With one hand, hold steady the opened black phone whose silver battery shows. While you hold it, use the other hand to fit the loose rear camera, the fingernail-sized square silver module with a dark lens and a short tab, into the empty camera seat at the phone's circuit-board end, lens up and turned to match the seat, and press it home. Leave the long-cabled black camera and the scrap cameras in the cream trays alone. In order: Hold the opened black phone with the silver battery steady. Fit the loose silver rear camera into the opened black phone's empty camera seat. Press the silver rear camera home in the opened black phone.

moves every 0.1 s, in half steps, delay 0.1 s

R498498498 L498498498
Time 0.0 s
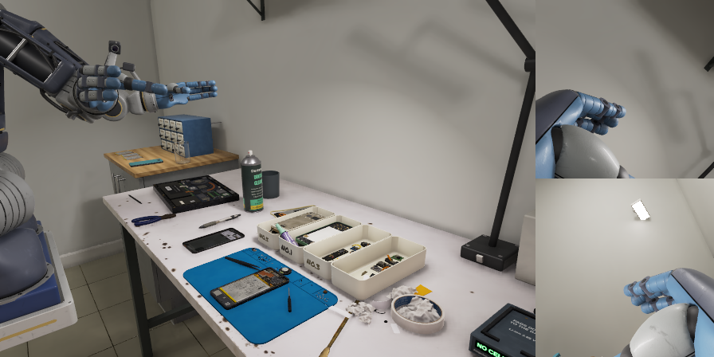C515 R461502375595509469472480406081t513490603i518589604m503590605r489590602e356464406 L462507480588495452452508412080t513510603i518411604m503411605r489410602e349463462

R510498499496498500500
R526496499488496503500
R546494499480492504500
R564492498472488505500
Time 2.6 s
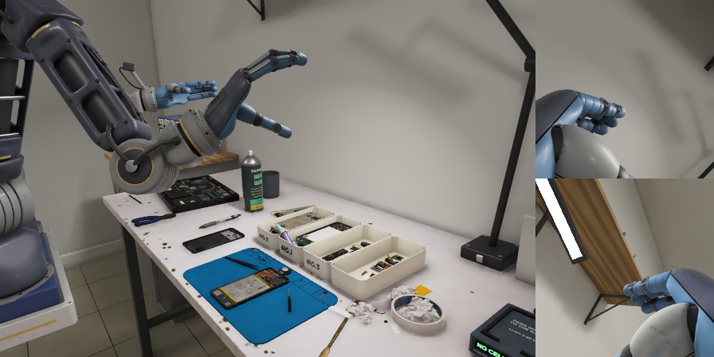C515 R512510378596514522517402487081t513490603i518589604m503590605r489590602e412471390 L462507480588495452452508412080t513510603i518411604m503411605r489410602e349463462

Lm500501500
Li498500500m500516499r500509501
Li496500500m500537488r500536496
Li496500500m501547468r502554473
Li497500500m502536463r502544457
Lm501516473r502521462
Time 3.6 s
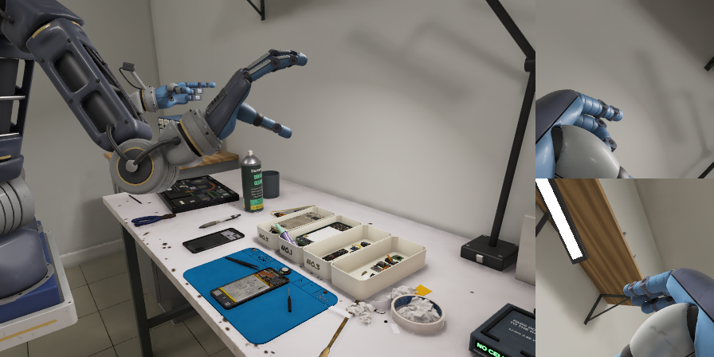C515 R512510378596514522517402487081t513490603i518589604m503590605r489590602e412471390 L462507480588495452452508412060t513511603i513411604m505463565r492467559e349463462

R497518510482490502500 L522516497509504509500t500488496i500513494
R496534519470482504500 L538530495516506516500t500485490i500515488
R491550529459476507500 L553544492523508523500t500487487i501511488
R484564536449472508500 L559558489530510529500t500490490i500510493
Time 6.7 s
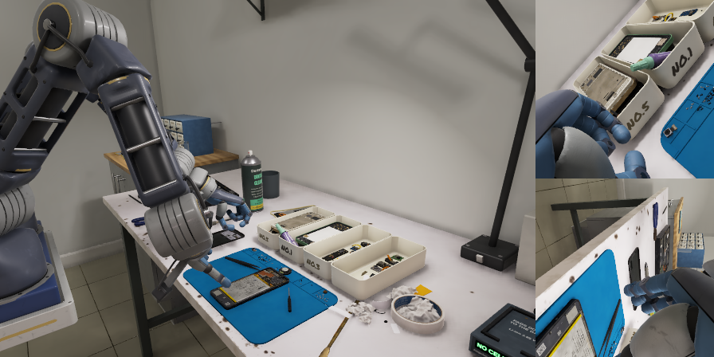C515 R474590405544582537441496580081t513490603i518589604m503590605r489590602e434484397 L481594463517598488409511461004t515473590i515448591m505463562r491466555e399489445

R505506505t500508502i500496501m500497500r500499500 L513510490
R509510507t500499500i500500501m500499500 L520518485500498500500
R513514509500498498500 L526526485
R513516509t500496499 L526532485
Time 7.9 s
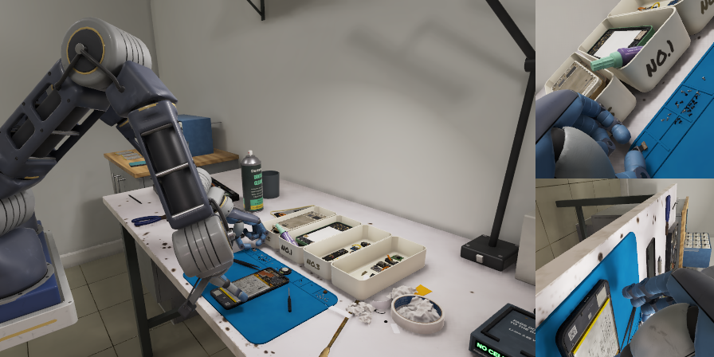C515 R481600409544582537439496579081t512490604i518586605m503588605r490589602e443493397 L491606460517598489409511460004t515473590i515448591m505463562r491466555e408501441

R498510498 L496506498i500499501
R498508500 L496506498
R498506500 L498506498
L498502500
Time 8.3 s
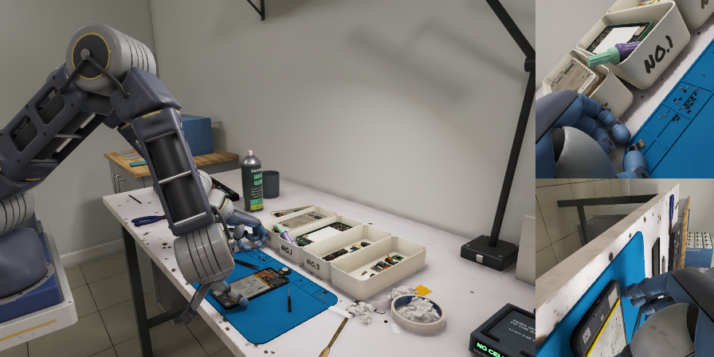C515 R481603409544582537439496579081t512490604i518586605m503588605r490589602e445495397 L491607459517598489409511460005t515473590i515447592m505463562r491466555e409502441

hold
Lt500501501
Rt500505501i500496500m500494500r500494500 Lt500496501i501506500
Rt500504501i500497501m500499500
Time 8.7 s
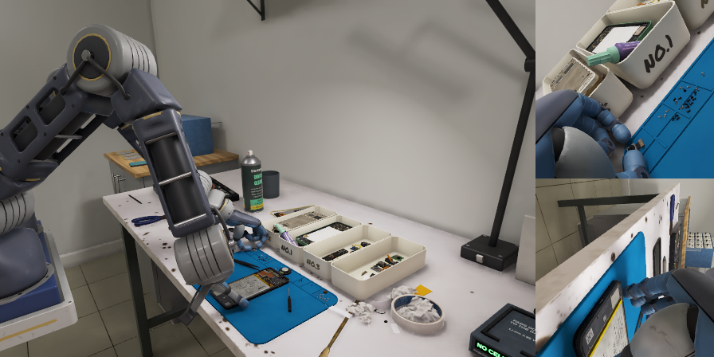C515 R481603409544582537439496579081t512491604i518586605m503588605r490588602e445495397 L491607460517598489409511460005t515473590i515448592m505463562r491466555e409502441

Rt500507502i500497501m500497500r500493500 Li501506500
Rt500505500i500496499m500495500r500495500 Li501506499
Rm500495500r500496500 Lt500497500i500505499
Rt500497499i500502499m500495500r500497500 Lt500501500i500501499
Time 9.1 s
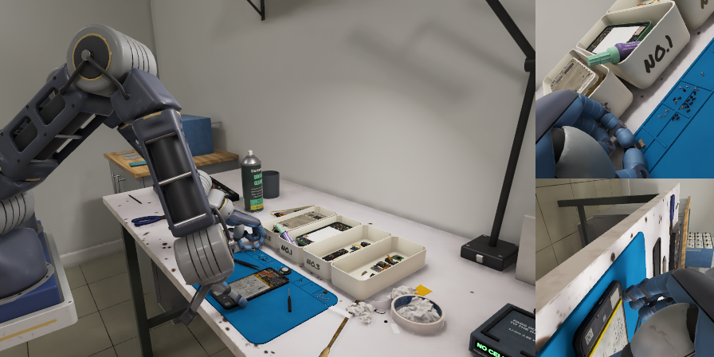C515 R481603409544582537439496579072t513497605i517581606m503582605r490580602e445495397 L491607459517598489409511460000t515471590i516454593m505463562r491466555e409502441

Rt500501500m500501500 Lt500498499i500503498m500500499r500500499
Rt500506502i500499501m500499500 Lt501497498i501504497m500500497r500500497
Rt500510501i500495501m500498500 Lt500496499i500505498
Rr500498500 L498496500i501505498m500500497
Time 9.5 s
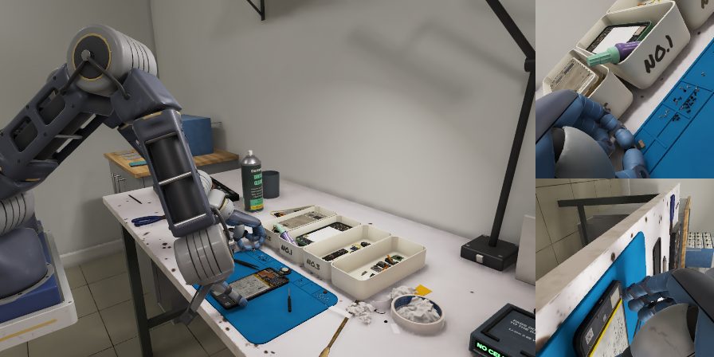C515 R481603409544582537439496579071t512497605i518582606m503580605r490578602e445495397 L491607460517598489409511460000t515472590i516455592m505463560r491466553e409502441

L498490500m500500497r500500498
Rr500498500 L498484500r500500498
Rt501506501 L498480500
L498480500t501496498i500503498m500500498r500499498
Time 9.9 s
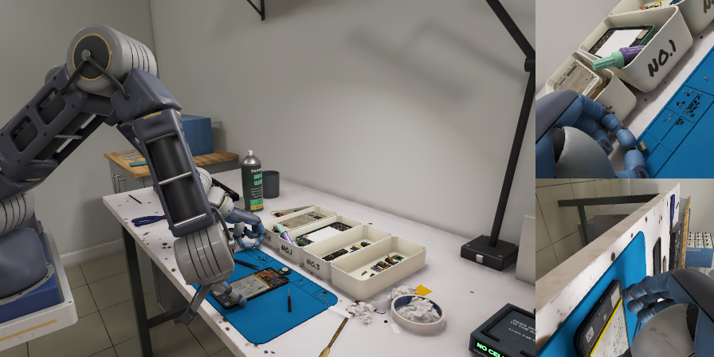C515 R481603409544582537439496579068t512499605i518581606m503578605r490576602e445495397 L491605460517598489409511460000t514472591i516456592m505463557r491466551e408501441

Ri500495500m500499500r500499500 L498484498t501497498i500502498
Rt501507501i500496500 L498490498m500500499r500499500
Lm500500501
Lr500500501
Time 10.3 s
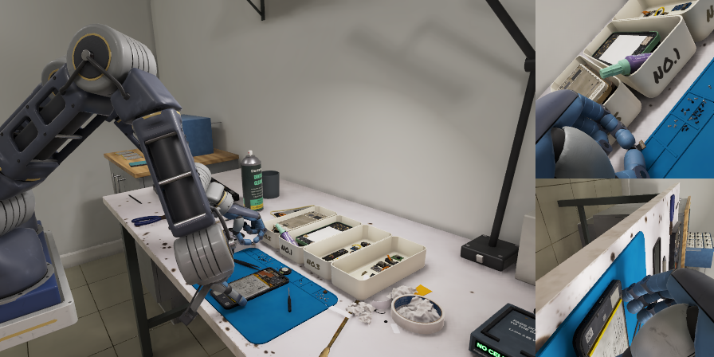C515 R481603409544582537439496579068t512498605i518581605m503577605r490575602e445495397 L491602459517598489409511460000t515472590i516455592m505463556r491465550e407499441

hold
hold
hold
hold
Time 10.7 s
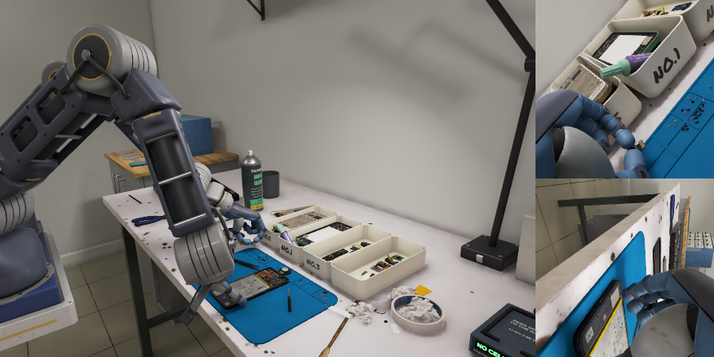C515 R481603409544582537439496579068t512499605i518581605m503577605r490575602e445495397 L491603459517598489409511460000t515472590i516455592m505463557r491465550e407499441

hold
hold
hold
hold
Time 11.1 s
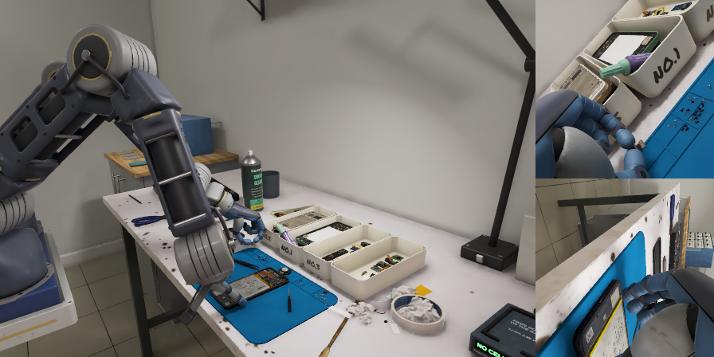C515 R481603409544582537439496579068t512499605i518581605m503577605r490575602e445495397 L491603459517598489409511460000t515472590i516455592m505463557r491465550e407499441

hold
hold
hold
hold
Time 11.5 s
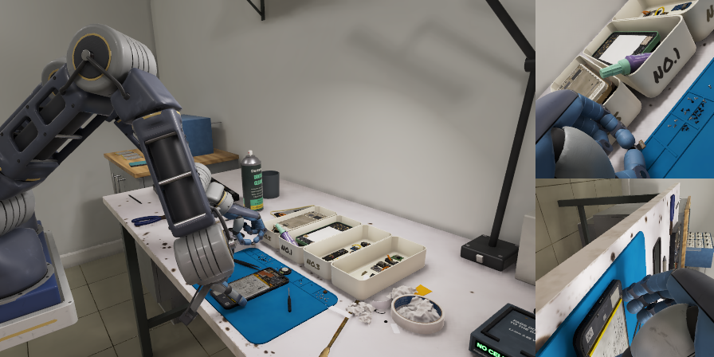C515 R481603409544582537439496579068t512499605i518581605m503577605r490575602e445495397 L491603459517598489409511460000t515472590i516455592m505463557r491465550e407499441

hold
hold
hold
hold
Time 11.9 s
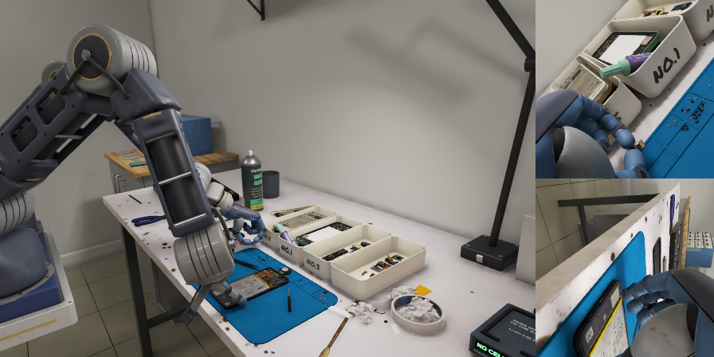C515 R481603409544582537439496579068t512499605i518581605m503577605r490575602e445495397 L491603459517598489409511460000t515472590i516455592m505463557r491465550e407499441

Le500502496
Le500506486
Le499508478
L500496500e501510476
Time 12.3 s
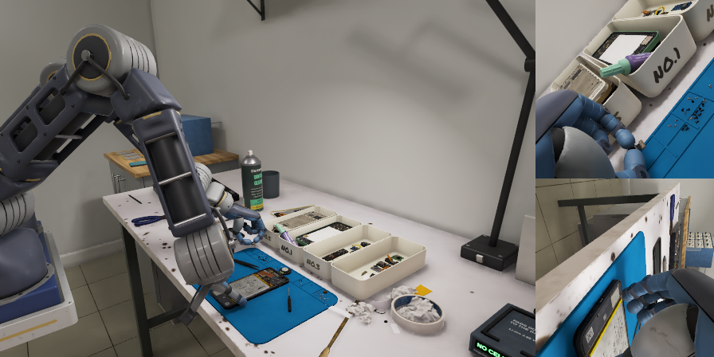C515 R481603409544582537439496579068t512499605i518581605m503577605r490575602e445495397 L491603459517598489409511460000t515472590i516455592m505463557r491465550e407499440

Le501510474
Le500512470
R498500500 Le500516468
L498498500e498518466
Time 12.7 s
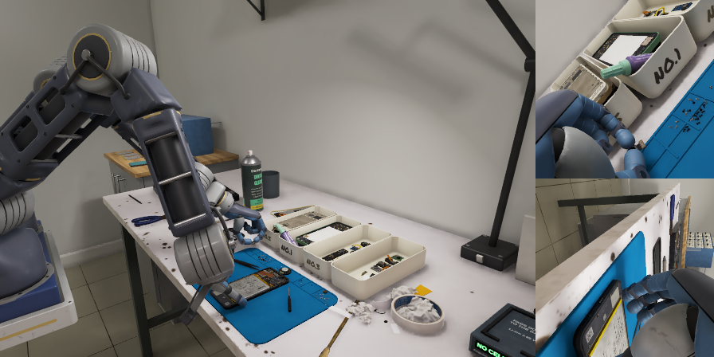C515 R481603409544582537439496579068t512499605i518581605m503577605r490575602e445495397 L491602459517598489409511460000t515472590i516455592m505463557r491465550e407502432

Le498520464
Ri500495501 L501496488500498500500
R498498500500498500500 L507492473498494500500
L515490456498490502500
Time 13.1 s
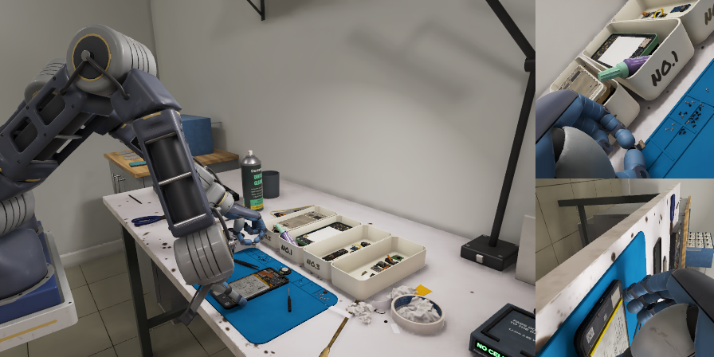C515 R481603409544582537439496579068t512499605i518581605m503577605r490575602e445495397 L491602458517598488410511459000t515472590i516455592m505463557r491465550e406504427

L519492441498486504500
L522492433498486504500
L524496433497486504500
L522504433497484504500
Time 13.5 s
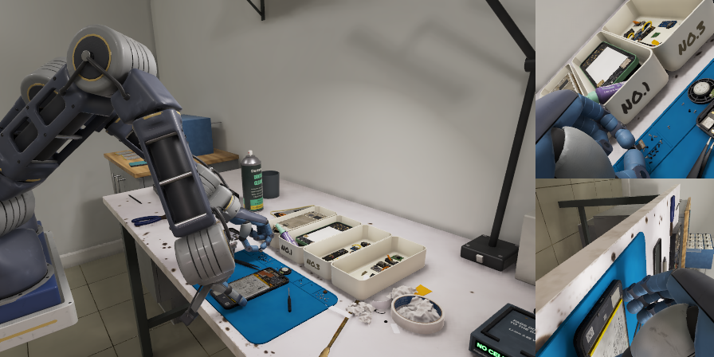C515 R481603409544582537439497579068t512499605i518581605m503577605r490575602e445495397 L496601445515598489414507450000t515472590i516455592m505463557r491465550e405503427

L520512435496484502500e513524492
L514514452498490502500e513524492
L509510475500494502500e509518495
L503504488
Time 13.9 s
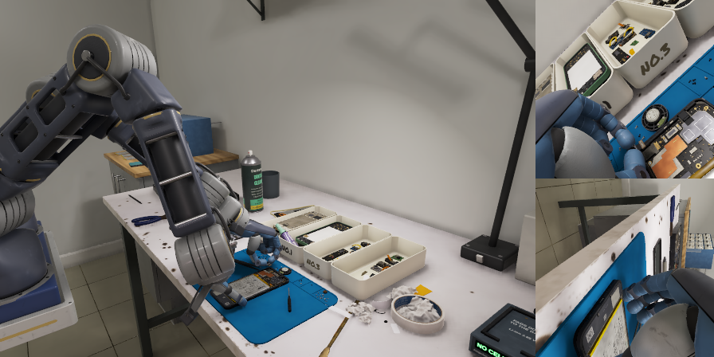C515 R481603409544582537439497579068t512499605i518581605m503577605r490575602e445495397 L500604433513598488419504442000t515472590i516455592m505463557r491465550e408507426

hold
hold
hold
hold
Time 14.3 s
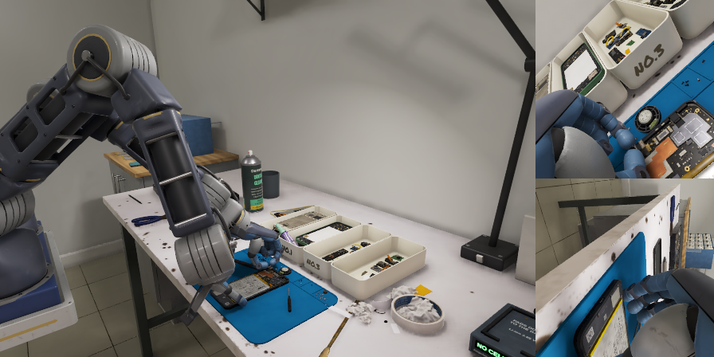C515 R481603409544582537439497579068t512499605i518581605m503577605r490575602e445495397 L500604432513598488419504441000t515472590i516455592m505463557r491465550e408508426

hold
hold
Li500502499
hold
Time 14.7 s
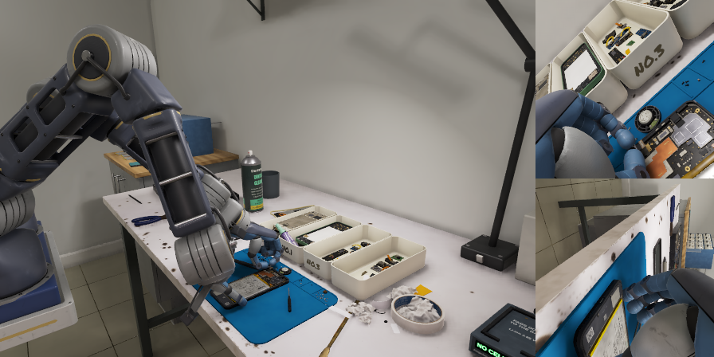C515 R481603409544582537439497579068t512499605i518581605m503577605r490575602e445495397 L500604432513598488419504441000t515472590i516455592m505463557r491465550e408508426

hold
hold
hold
hold
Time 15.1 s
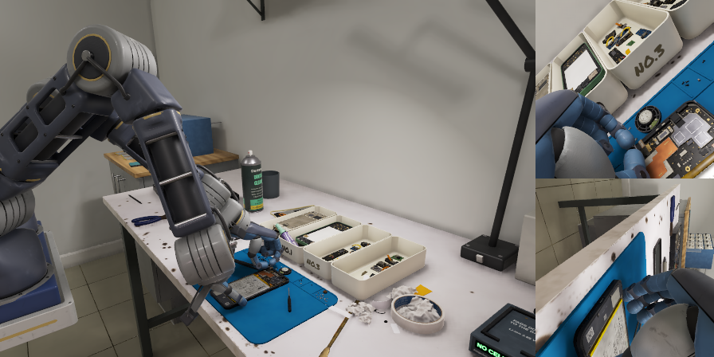C515 R481603409544582537439497579068t512499605i518581605m503577605r490575602e445495397 L500604432513598488419504441000t515472590i516455592m505463557r491465550e408508426

hold
hold
hold
hold
